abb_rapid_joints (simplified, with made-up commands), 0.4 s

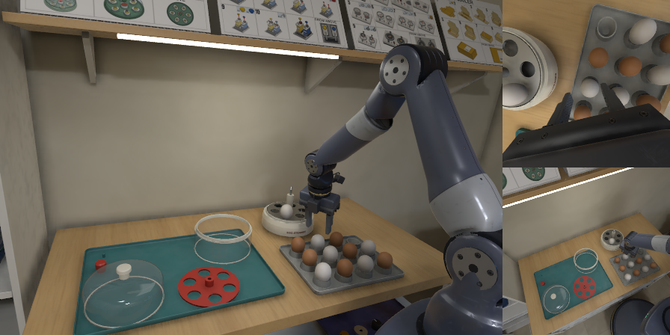R joints 9 42 90 -17 43 78, 517 -122 90, 6 -22 -97, -97 -26 0, 55. Torso joints 572. Base. Camera -52 612 540, 75 -59 -29, -60 -79 7
MoveAbsJ [9.4,42.0,90.5,-17.3,43.2,77.8], v10, fine, tool0;
g_MoveTo 55.3;
Set_torso [571.8];
Set_base [0.0,0.0,0.0];

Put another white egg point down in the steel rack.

MoveAbsJ [9.8,42.4,90.8,-16.4,42.6,76.6], v20, fine, tool0;
Set_base [-0.1,-0.2,0.0];
